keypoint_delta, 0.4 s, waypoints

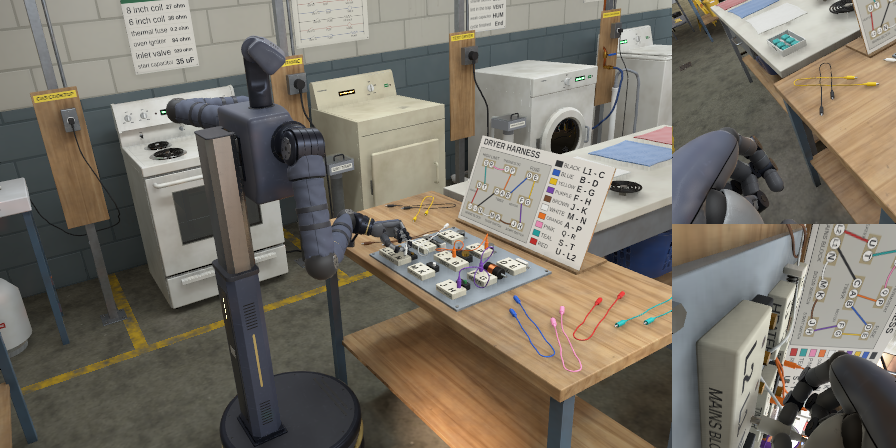R 166 818 1724, 58 45 -68, 78 -6 63, 1, tips 18 35 107, 20 55 108, 7 46 62, -10 44 56, -22 42 51. L -230 593 2289, 11 94 -32, -94 0 -33, 13, tips 17 -27 106, 18 -67 108, 6 -44 74, -10 -40 66, -21 -39 60. Base. Camera 865, -3 38 92, 100 8 0

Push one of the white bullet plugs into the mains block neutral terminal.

R500501500503500503496501497t505525482i504478483m500500500r500500500l500500500 L501500500t500500500i500500500m500500500r500500499l501500500
